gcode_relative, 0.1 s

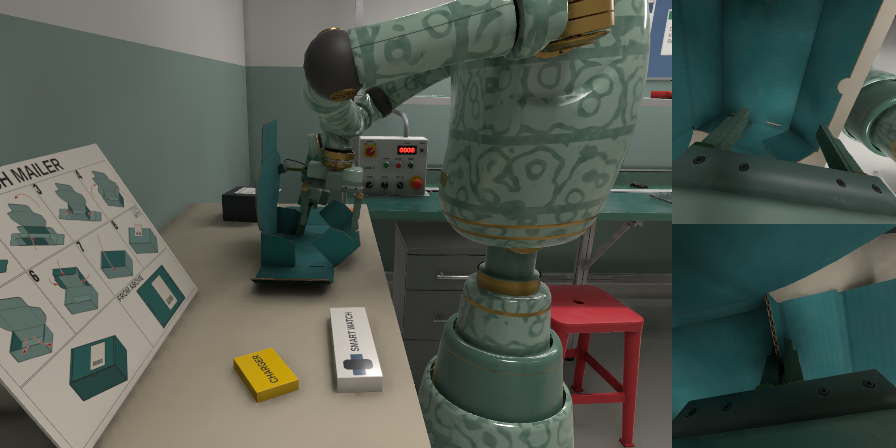R 451 -203 17, 26 0 -96, 3 -100 0, 4. L 374 -31 85, 12 0 -99, -99 0 -12, 94. Base. Camera 334 938 361, 2 -96 -28, -100 -3 1

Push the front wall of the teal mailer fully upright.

T1 G91 G1 X0.0 Y0.0 Z0.0 A0.0 B0.0 C0.0 S5.0
T2 G91 G1 X-1.0 Y20.0 Z-0.7 A-0.1 B-0.3 C0.0 S94.4
